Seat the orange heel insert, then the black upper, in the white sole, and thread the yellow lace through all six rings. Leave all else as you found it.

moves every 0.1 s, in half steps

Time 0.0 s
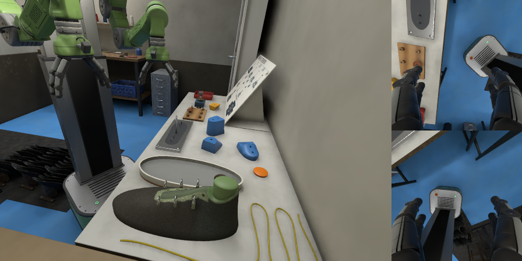C528 R413543392500600500440500420126t518426647i518574647m482574647r482426647e351508428 L462551451500600498400500504126t518574647i518426647m482426647r482574647e413512506

R498500500 L498500500
hold
R497502496496500501500
R494504489493500503500
R488506480489502506500
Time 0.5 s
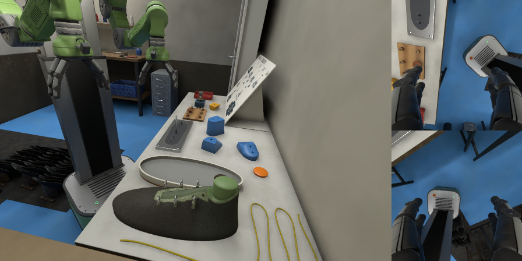C528 R413544390498600497440496420126t518426647i518574647m482574647r482426647e351508428 L462551451499600498400499504126t518574647i518426647m482426647r482574647e413512505

R484508470485502507500
R483508463479502508500
R479508455474502511500e496506503
R478506447468502512500e494504503
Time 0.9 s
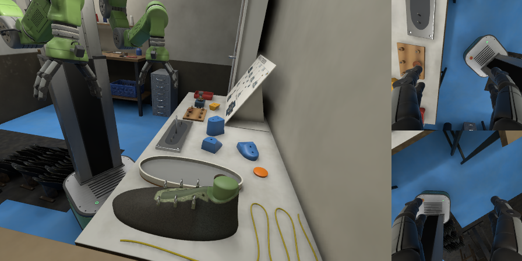C528 R409546381491598481439480423126t518426647i518574647m482574647r482426647e351510428 L462551451499600498400499504126t518574647i518426647m482426647r482574647e413512506

R474504440464502513500e494506503
R475498432460500514500
R474490428454498515500
R477482423450498516500
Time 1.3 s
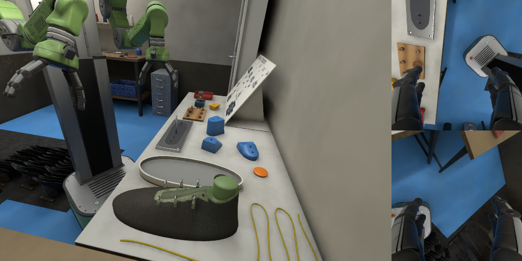C528 R403544365482587453443452433126t518426647i518574647m482574647r482426647e350512429 L462551451499600498400499504126t518574647i518426647m482426647r482574647e413512506

R483472422446496514500e491514504
R491460422441492513500e489510506
R500448427438488514500 L500498502
R512438433436482514500
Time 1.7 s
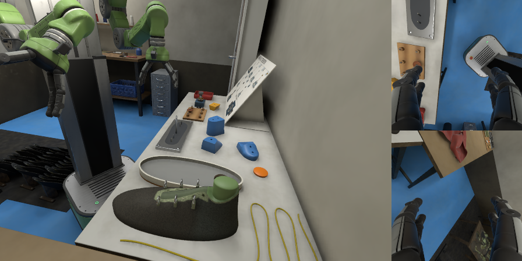C528 R402535348479558422452424456126t518426647i518574647m482574647r482426647e348515430 L462551451499600498400499504126t518574647i518426647m482426647r482574647e413512505

R526428442435476512500
R541424458435472510500
R556420475433466511500
R574422494435458512500
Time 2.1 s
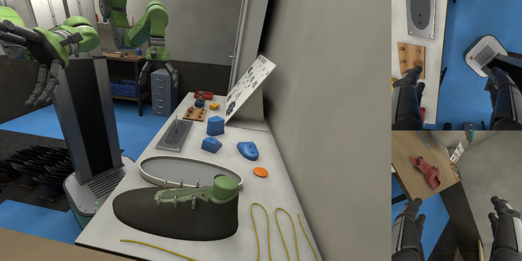C528 R413518340494516401465407487126t518426647i518574647m482574647r482426647e346520430 L462551451499600499400499504126t518574647i518426647m482426647r482574647e413512505

R590426513438450514500
R600436532443446511500
R608450553449442512500
R614470572456436515500
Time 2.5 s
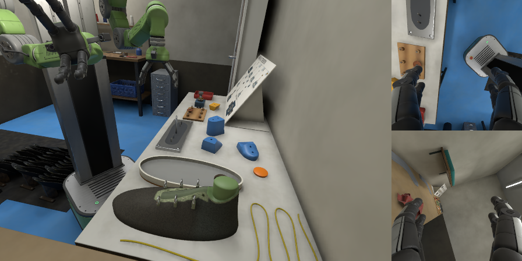C528 R435505348532479407474404512126t518426647i518574647m482574647r482426647e343523431 L462551451499600499400499504126t518574647i518426647m482426647r482574647e413512505

R617492590461432518500
R614518604468430524500
R606546618475428531500
R594576627483428538500
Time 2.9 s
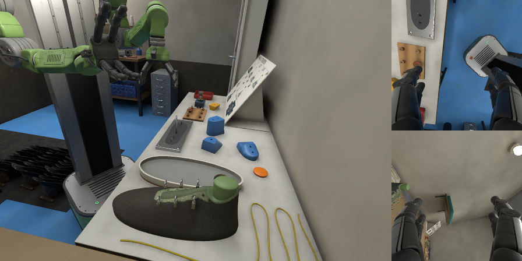C528 R460510371575473439483404521126t518426647i518574647m482574647r482426647e340526432 L462551451499600499400499504126t518574647i518426647m482426647r482574647e413512505

R576602628488432543500
R558608621497438545500
R546572593511446537500e502496502
R538526558528456527500e518494499
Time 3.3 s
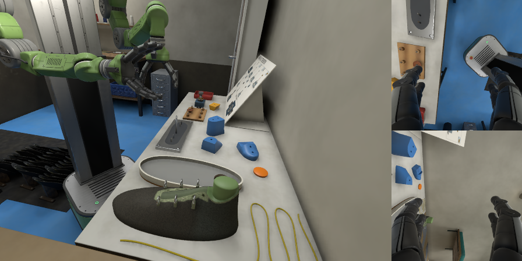C528 R472528393597497474501401516126t518426647i518574647m482574647r482426647e338527433 L462551451499600499400499504126t518574647i518426647m482426647r482574647e413512505

R530508531536468528500e527498495
R519510515537478532500e529496494
R505516503535486536500e529492492
R492518491534494538500
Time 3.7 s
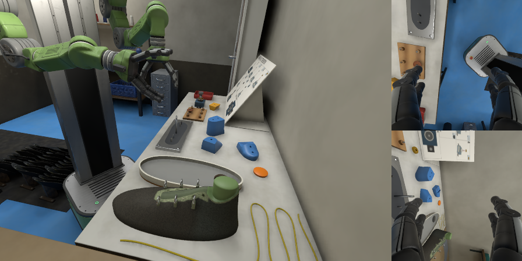C528 R475531396597520490520402494126t518426647i518574647m482574647r482426647e343526431 L462551451499600498400499504126t518574647i518426647m482426647r482574647e413512506

R482520481532504539500e525488491
R472524473530512539500e523492492
R465520464526518540500e522488490 Le500502500
R457516457524524538500e520486490 Le500504500
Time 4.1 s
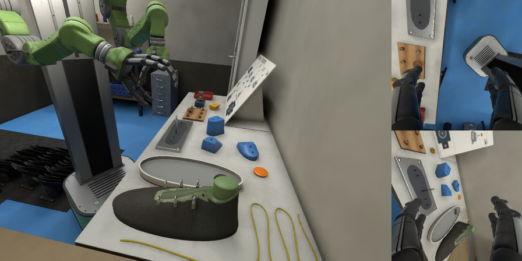C528 R469537390585551490546417469126t518426647i518574647m482574647r482426647e348524430 L462551451499600499400499504126t518574647i518426647m482426647r482574647e413512506

R452514454521530535500
R448510451517532533500e519490490
R444506452514534532500e519490490 Le500502500
R444500454511534526500e517490491 Le500504500
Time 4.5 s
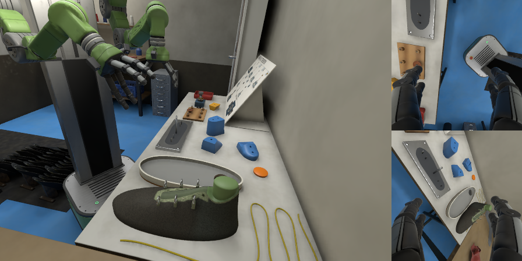C528 R458540379568570479553433448126t518426647i518574647m482574647r482426647e351521428 L462551451499600498400499504126t518574647i518426647m482426647r482574647e413513505

R445496456509534525500
R445494460506534521500
R448492463505532517500e513496491
R453492468503528516500e509506494 Le498494502
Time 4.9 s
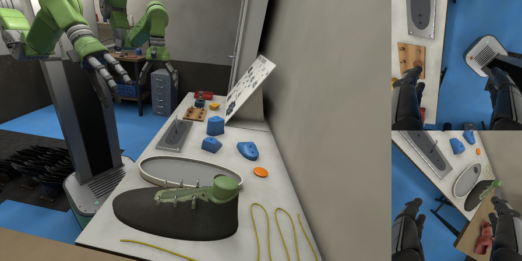C528 R446539370552580469548443433126t518426647i518574647m482574647r482426647e353519427 L462551451499600498400500504126t518574647i518426647m482426647r482574647e413513505

R460490471503526514500
R465490478502522510500
R472492483502516508500
R477494488499512506500
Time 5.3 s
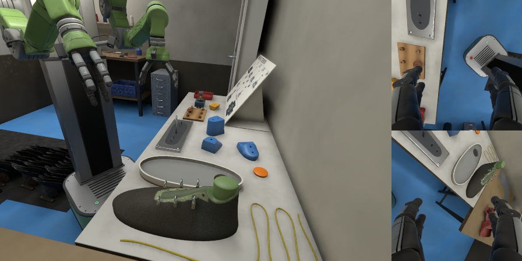C528 R439537365541583463541447426126t518426647i518574647m482574647r482426647e355518426 L462551451499600499400499504126t518574647i518426647m482426647r482574647e413512505

R486496492499508504500
R494498499
hold
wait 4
R496498503
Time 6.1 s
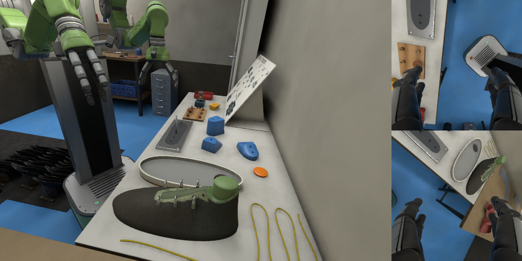C528 R438537364539584462540447425126t518426647i518574647m482574647r482426647e355518425 L462551451499600498400499504126t518574647i518426647m482426647r482574647e413512505

hold
hold
hold
B501499501
B507496508
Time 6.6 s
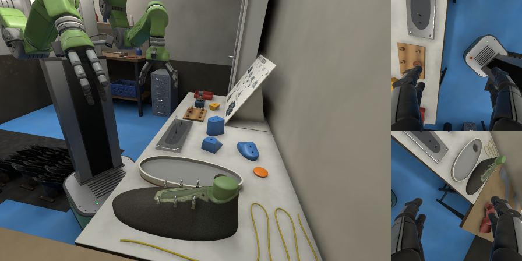C528 R438537364539584462540447425126t518426647i518574647m482574647r482426647e355518425 L462551451499600498400499504126t518574647i518426647m482426647r482574647e413512505

B516491520
B527485534
B537480546
B546476556
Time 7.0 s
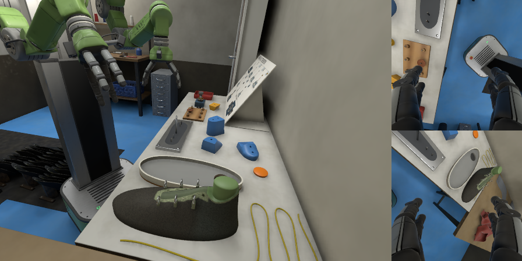C528 R451536361543583465546447429126t518426647i518574647m482574647r482426647e363518413 L467551450500600498400500495126t518574647i518426647m482426647r482574647e414512498

B552473563
B557471570
B560470573
B560469574
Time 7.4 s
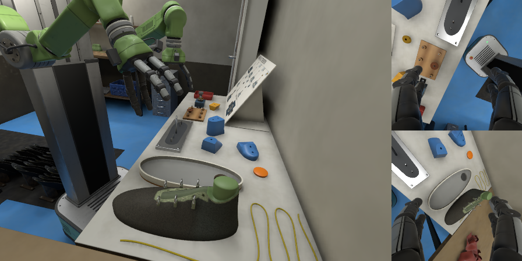C528 R482537354548584475560447439126t518426647i518574647m482574647r482426647e385518389 L481551444500600498403500476126t518574647i518426647m482426647r482574647e418512482

B559470573
B556472568
B551474562
B543477553
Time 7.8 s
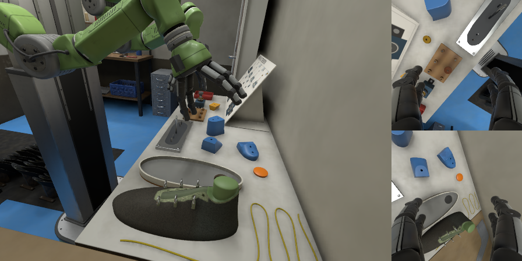C528 R515537354552584485571448452126t518426647i518574647m482574647r482426647e412518370 L496551442500600499410499457126t518574647i518426647m482426647r482574647e426512467

B535481544
B525486532
B514492518
hold
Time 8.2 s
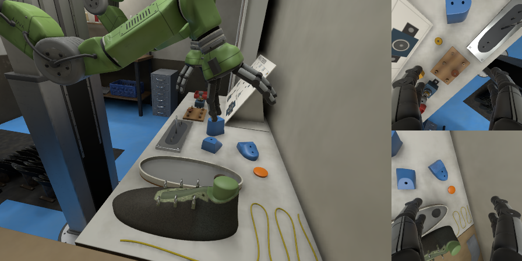C528 R531537357553584490575448460126t518426647i518574647m482574647r482426647e427518362 L503551442500600499414499448126t518574647i518426647m482426647r482574647e431512461

hold
hold
hold
hold
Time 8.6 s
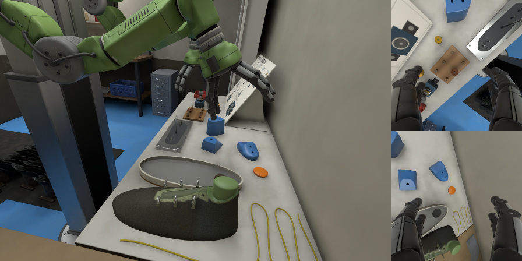C528 R529536358554584490575447460126t518426647i518574647m482574647r482426647e427518362 L502551443501600498414500448126t518574647i518426647m482426647r482574647e431512461

hold
hold
hold
hold
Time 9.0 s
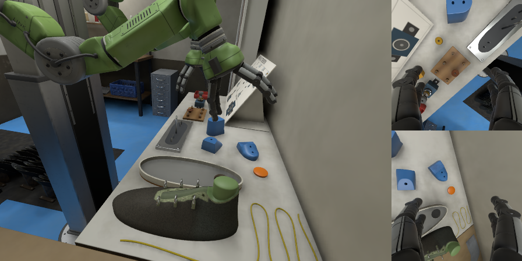C528 R530537357554584490575447460126t518426647i518574647m482574647r482426647e427518362 L503551443500600498414499448126t518574647i518426647m482426647r482574647e431512461

R498500500500500502500t500502500i500498500m500498500r500502500 L498496502500510498500
R504504497501498504500t500504501i500494502m500494502r500506502 L502494502502520498500
R511508496501496506500t500517505i500474506m500474506r500526506 L505488503502536498500
R515512493500496508500t500504500i500497500m500497500r500503500 L507484503504550497500e504492499
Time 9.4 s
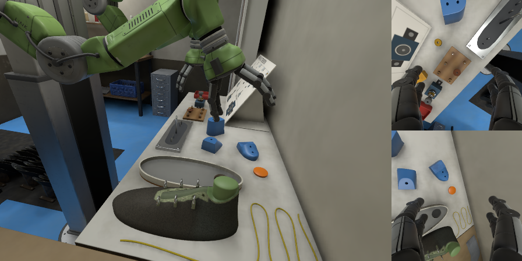C528 R531538357552585491576449460125t518429647i518570648m482570648r482430648e429517362 L503550443501600499410501457126t518574647i518426647m482426647r482574647e431511461

R515514493500496510500i500502497m500502497r500498497 L509482504503558495500e508498498
R515514493500496510500t500498497i500505496m500505496r500495496 L509480504503562495500e508498498
R515514493500496510500t500506499i500501498m500501498r500499498 L507480505505562495500e506496499
R517516493500494510500t500505499i500496499m500496499r500504499 L507480507505564495500e506496497
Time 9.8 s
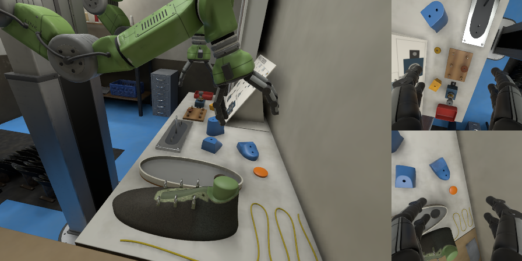C528 R535541355545589492582456463112t518436647i518564647m482564647r482436647e436516362 L505546444505600500400504504126t518574647i518426647m482426647r482574647e432510460

R517516493502494510500t500505500i500496500m500496500r500504500e518498499 L509482506506564497500e506496499
R515514493502496510500t500506500i500494500m500494500r500506500e534498496 L509482504507564497500e508496498
R515514491500496510500t500508500i500495500m500495500r500505500e536498495 L509480504507562497500e506498499
R517514493500494510500t500508500i500493500m500493500r500507500 L507480505507564497500e506496499
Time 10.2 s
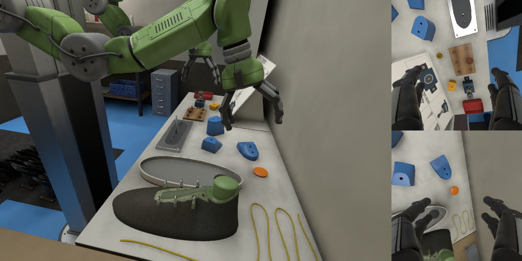C528 R538545354538592495586462466098t518444647i518558647m482558647r482442647e442515361 L508542445508600502413506549126t518574647i518426647m482426647r482574647e434510460

R517514493500494510500t500506500i500496500r500504500 L507482505507564497500e506494499
R515514493500496510500t500505500i500494500m500494500r500506500 L507484505510564498500
R515516493500496510500t500505500m500495500 L509488506510562498500e508498498
R517514493502496510500t500505500i500493500m500493500r500507500 L509490504510562498500e508506498
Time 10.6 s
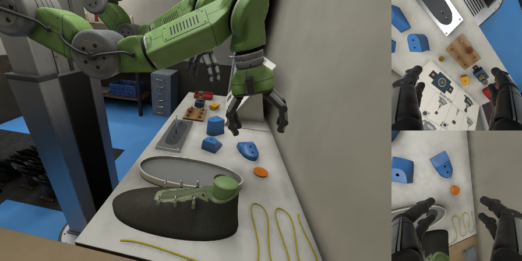C528 R542549352531595496590469469084t518452647i518552647m482551647r482448647e449513360 L510539447511599504444503583126t518574647i518426647m482426647r482574647e435508460

R517514493502496510500t500506500i500490500m500495500r500510500 L509492504510562498500e504506499
R517514493500494510500t500506500i500493500m500493500r500507500 L509494504510562498500e502500500
R515516493500494510500t500505500i500495500r500505500 L507498507512564498500e500500500
R515514493500496510500t500505500i500495500m500493500r500505500 L507500507512564500500e502506500
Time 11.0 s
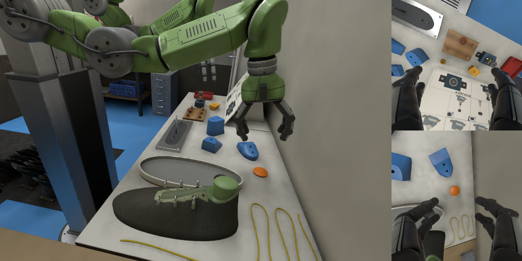C528 R546552351523597497593477472069t518459647i518544647m482544647r482456647e457511359 L512538448514599506487496599126t518574647i518426647m482426647r482574647e435509460

R515514493500496510500i500495500r500505500e533482494 L507500505512562500500e504508499
R517514493502494510500t500504500i500493500m500493500r500507500 L507500505512562500500
R515516493502494510500t500505500 L509498504514562499500e500502500
R513518493500496510500t500505500i500493500m500493500r500507500 L509498504514562499500e500502500
